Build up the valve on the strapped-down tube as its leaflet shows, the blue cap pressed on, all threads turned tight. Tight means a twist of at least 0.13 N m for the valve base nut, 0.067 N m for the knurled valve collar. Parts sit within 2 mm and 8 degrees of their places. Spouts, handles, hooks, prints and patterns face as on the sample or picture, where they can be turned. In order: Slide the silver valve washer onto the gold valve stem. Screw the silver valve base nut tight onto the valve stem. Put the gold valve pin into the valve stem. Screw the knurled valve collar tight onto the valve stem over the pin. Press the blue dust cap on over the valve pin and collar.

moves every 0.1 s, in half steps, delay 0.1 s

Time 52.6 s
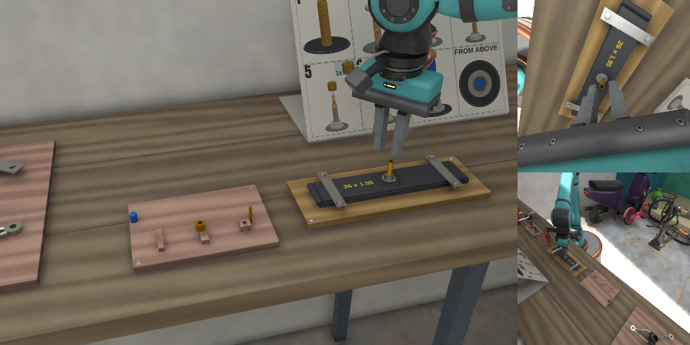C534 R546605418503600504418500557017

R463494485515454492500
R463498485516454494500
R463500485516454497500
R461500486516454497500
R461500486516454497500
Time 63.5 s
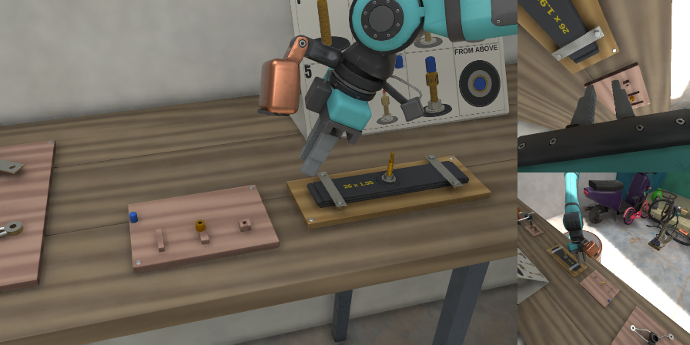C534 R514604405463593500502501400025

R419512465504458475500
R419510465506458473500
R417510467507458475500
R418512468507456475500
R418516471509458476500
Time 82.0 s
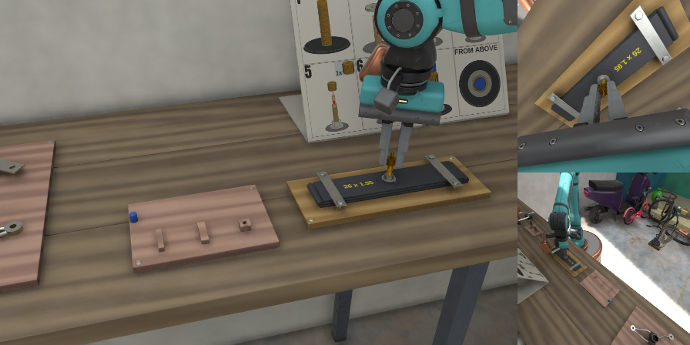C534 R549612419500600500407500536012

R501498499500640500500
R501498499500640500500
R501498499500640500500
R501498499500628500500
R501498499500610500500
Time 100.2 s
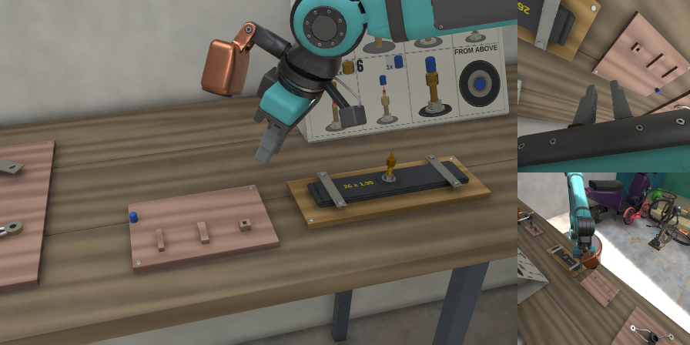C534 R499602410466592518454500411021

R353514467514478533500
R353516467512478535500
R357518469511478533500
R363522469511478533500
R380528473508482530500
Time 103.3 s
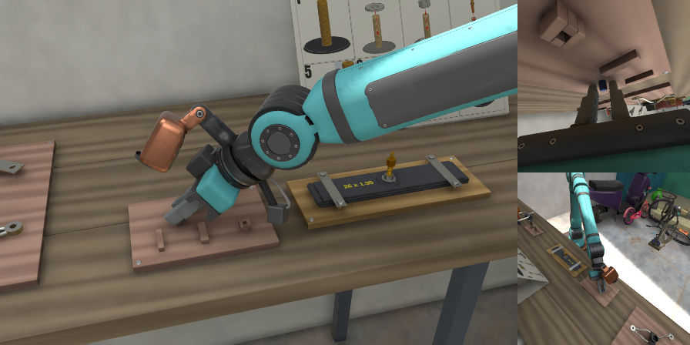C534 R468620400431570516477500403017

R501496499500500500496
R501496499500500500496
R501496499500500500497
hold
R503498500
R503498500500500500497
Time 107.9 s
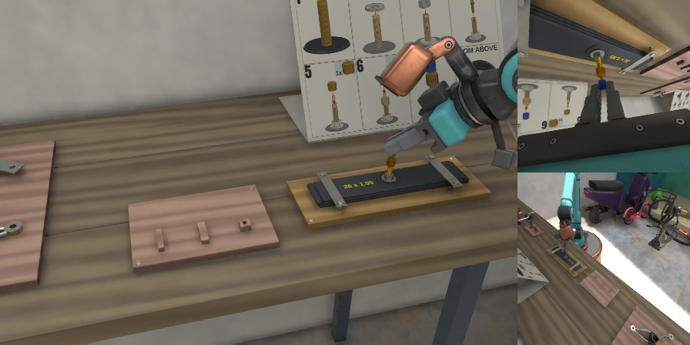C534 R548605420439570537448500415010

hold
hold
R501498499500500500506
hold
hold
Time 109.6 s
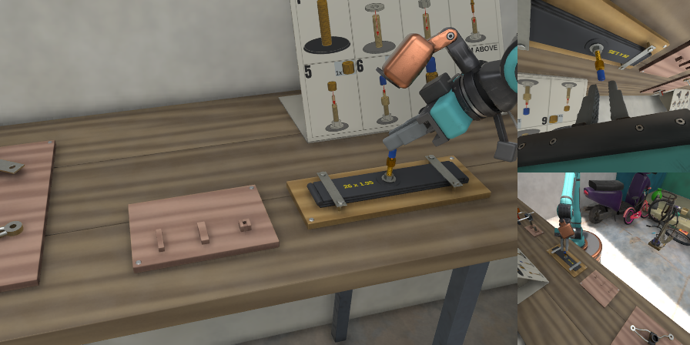C534 R548602420439570537448500415016

hold
hold
R500502500
R500510500
R500518500
R501520499
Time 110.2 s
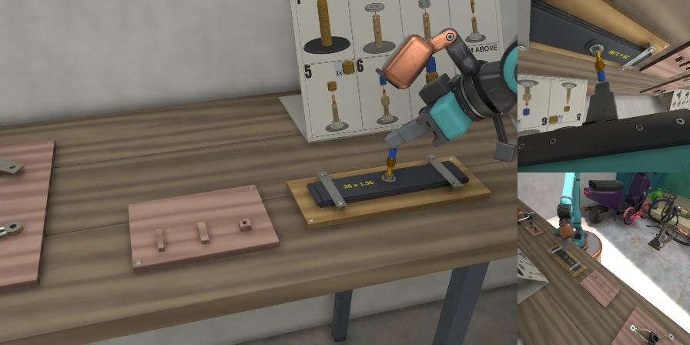C534 R548602420439570537448500415000

R501524499
R500532500
R499534501
R497534500
R497526500
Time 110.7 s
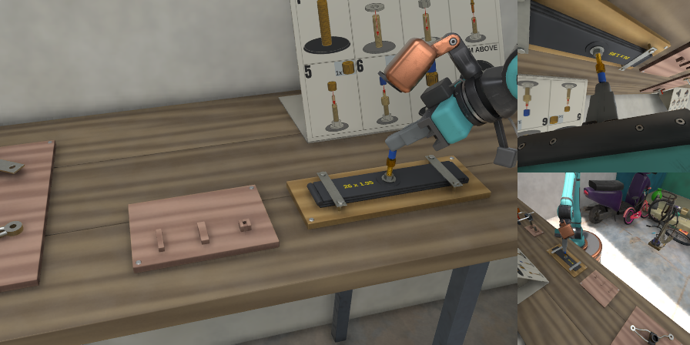C534 R548603420438568538448500415000

R497512500
R499498501
R499484501
R500478500
R501478499
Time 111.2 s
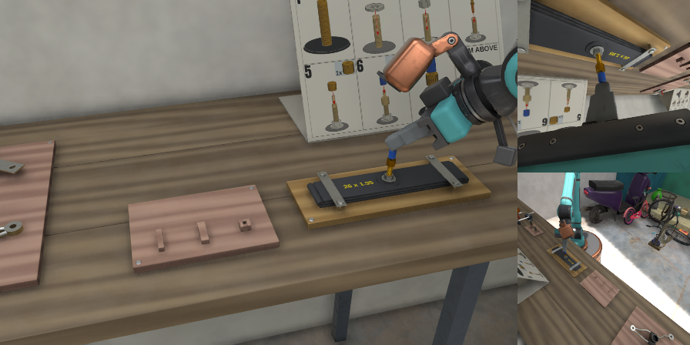C534 R548603420439570538448500415000

hold
hold
hold
hold
R504482496
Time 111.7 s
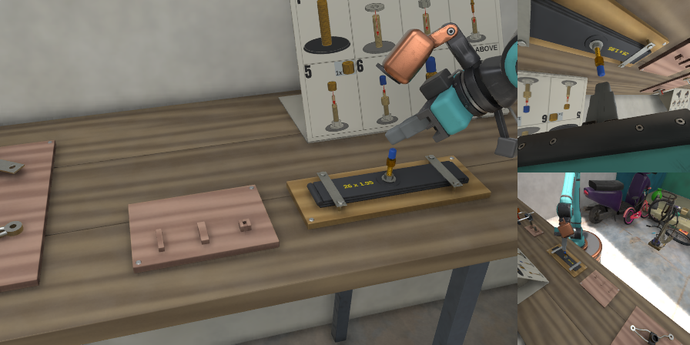C534 R548601420439570537448500415000

R512462492
R524434484499500499500
R535414477497500497540
R544404472496500496540
R550404469496500496540
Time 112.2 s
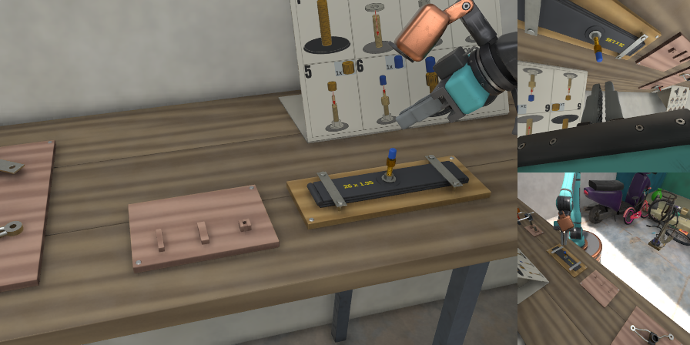C534 R552591418440571537448500415017

R544420474498500494540
R535440479498500494524
R521464487
hold
hold
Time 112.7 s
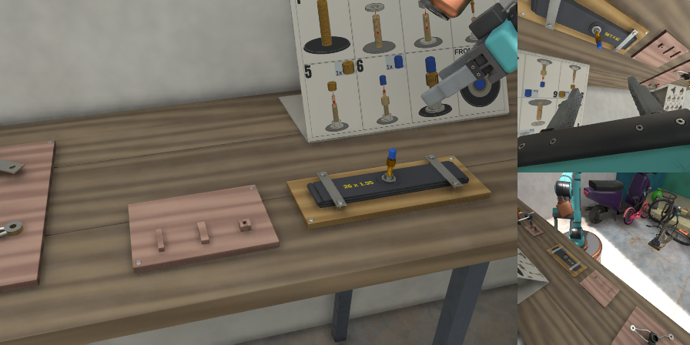C534 R559578413443574535448500415070

hold
hold
hold
hold
hold
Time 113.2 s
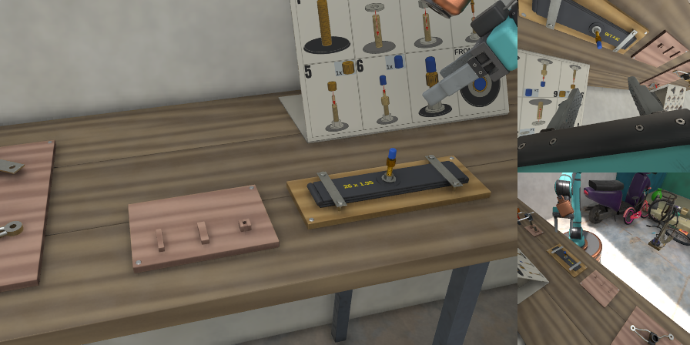C534 R559577413443574535448500415070

hold
hold
hold
hold
hold
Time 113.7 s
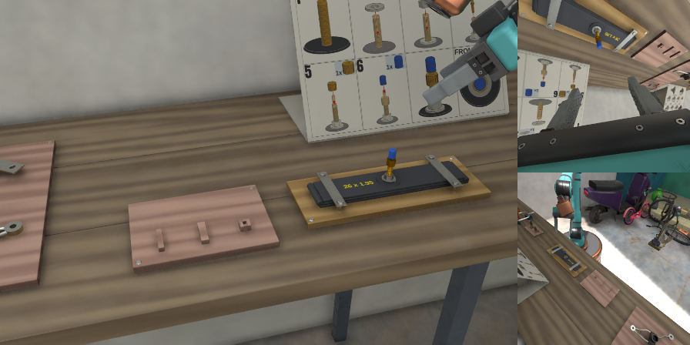C534 R559577413443574535448500415070

done
